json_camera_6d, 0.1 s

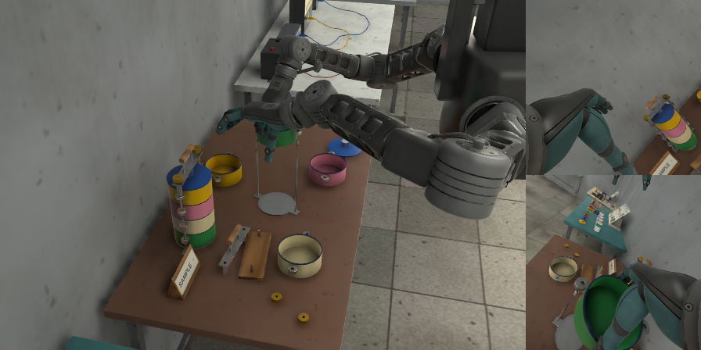R 44 -150 1630, 0 81 59, -58 48 -66, 96, tips 16 -20 119, 21 113 119, 4 113 122, -12 110 120. L -34 -73 1226, -40 68 62, 79 59 -14, 96, tips 15 12 123, 21 -106 124, 4 -106 125, -13 -107 122. Base. Camera 1125, -1 -81 -58
{"right": {"position": [0.044, -0.150, 1.630], "rotation": [0.817, 0.336, -0.469, -0.577, 0.482, -0.660], "gripper": 0.096, "thumb": [0.016, -0.020, 0.119], "index": [0.021, 0.113, 0.119], "middle": [0.004, 0.113, 0.122], "ring": [-0.012, 0.110, 0.120]}, "left": {"position": [-0.034, -0.073, 1.226], "rotation": [0.464, -0.430, 0.775, 0.792, 0.594, -0.145], "gripper": 0.096, "thumb": [0.015, 0.012, 0.123], "index": [0.021, -0.106, 0.124], "middle": [0.004, -0.106, 0.125], "ring": [-0.013, -0.107, 0.122]}, "base": [0.000, 0.000, 0.000]}

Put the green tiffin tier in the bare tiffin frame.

{"right": {"position": [0.044, -0.140, 1.637], "rotation": [0.817, 0.336, -0.469, -0.577, 0.482, -0.660], "gripper": 0.096, "thumb": [0.013, 0.008, 0.124], "index": [0.019, 0.088, 0.125], "middle": [0.005, 0.096, 0.125], "ring": [-0.010, 0.097, 0.123]}, "left": {"position": [-0.034, -0.073, 1.226], "rotation": [0.464, -0.430, 0.775, 0.791, 0.594, -0.144], "gripper": 0.096, "thumb": [0.015, 0.012, 0.123], "index": [0.021, -0.106, 0.124], "middle": [0.004, -0.106, 0.125], "ring": [-0.013, -0.107, 0.122]}, "base": [0.000, 0.000, 0.000]}
